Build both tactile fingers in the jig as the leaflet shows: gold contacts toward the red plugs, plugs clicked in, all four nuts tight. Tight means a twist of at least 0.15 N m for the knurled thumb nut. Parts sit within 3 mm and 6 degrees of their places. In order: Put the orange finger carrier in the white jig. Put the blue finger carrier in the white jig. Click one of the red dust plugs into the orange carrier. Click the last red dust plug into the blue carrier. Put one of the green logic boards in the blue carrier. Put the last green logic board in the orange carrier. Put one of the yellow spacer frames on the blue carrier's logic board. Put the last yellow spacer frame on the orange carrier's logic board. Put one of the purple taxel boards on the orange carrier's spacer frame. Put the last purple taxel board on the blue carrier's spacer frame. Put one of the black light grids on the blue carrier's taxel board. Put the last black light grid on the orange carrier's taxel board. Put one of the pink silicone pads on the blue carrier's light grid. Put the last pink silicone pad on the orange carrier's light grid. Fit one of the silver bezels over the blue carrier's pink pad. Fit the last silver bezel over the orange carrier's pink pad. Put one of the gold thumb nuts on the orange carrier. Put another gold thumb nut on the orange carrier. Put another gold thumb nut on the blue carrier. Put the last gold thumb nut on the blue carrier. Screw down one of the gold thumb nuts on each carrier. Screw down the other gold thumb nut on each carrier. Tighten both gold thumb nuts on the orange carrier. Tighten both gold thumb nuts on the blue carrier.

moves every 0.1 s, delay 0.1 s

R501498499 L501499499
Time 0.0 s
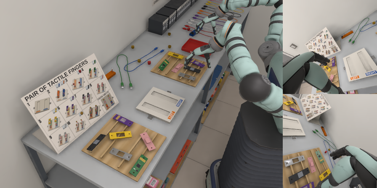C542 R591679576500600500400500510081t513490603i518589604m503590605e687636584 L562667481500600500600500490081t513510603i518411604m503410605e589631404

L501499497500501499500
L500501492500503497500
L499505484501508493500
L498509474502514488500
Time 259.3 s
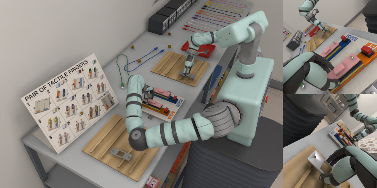C542 R571736558499600499450498413029t513519604i518560605m504561605e652682584 L511734496509599494451499413026t513480605i518442605m503442605e500704408

L500499499t500498500m500501500
R500497499 Lt500495499i499504499
L501499499t501491498i499506499m500504499
L501499499t501487497i499508499
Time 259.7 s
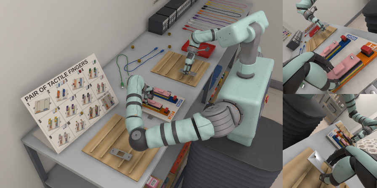C542 R571734558499600498450498413029t513519604i518560605m504561605e652681584 L511734496509599494451499413026t513480605i517442605m503441606e500704408

Lt501488498i500507499
Lt501490498
R500494497 L501499499t500495499i500503499m500502499
R497486495 L501501499t500501500i500499500m500499500
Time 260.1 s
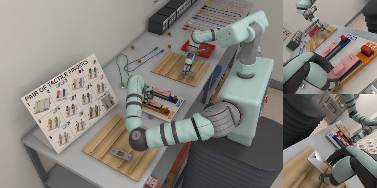C542 R570733557499600498450498413029t513519604i518560605m504561605e652681584 L511734496509599494451499413025t513479605i517443605m503442605e500704408

R489483488 L501502499t500502500
R478487476 L500502498t500502500i500498500m500497501
R470493468 Lt500502500i500497500
R466496465 Lt500503500i500497500m500496500
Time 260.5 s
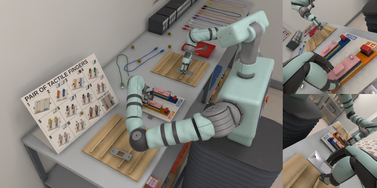C542 R562728549499600499450498413029t513519604i518560605m504561605e642685586 L511735496509599494451499413030t512482605i517440605m503439605e500704408

R465497463 L500494499t500507500i500492500m500493500
R466498463500500500500 L500484498t500507500i500494500m500492500
R467498463 L496479487t500504500i500496500m500496500
R466498463 L489483469
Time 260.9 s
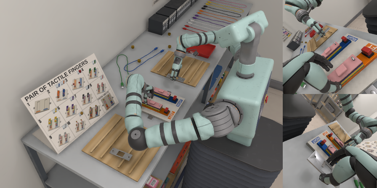C542 R546728533500600499451499413029t513519604i518560605m504561605e621693585 L510730494508599494451499413043t512489605i517434605m503432605e499701406

R466498463 L483490456501500499500m500501500
R468498464 L480496451
R473500469 L480499449500499499500
R480502478 L480499449e512496460
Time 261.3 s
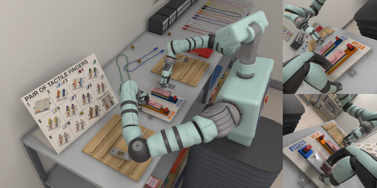C542 R532728519500600499451499413029t513519604i518560605m504561605e601696580 L501728473509599496452501412043t512489605i517433605m503433605e501697387

R489502488 L480499450500500499500e513495463
R497500496 L480499450
L481499450
R501499500 L481499450500500499500
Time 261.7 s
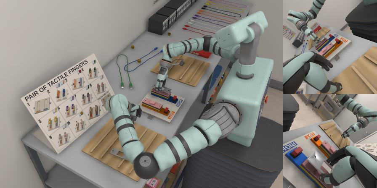C542 R529729516500600499450499413029t513519604i518560605m504561605e598697578 L492728452510599496452502412043t512489605i517433605m503433605e508693370

L480500450500499499500
L479500450
Rt502514497 L480502451
L481506452
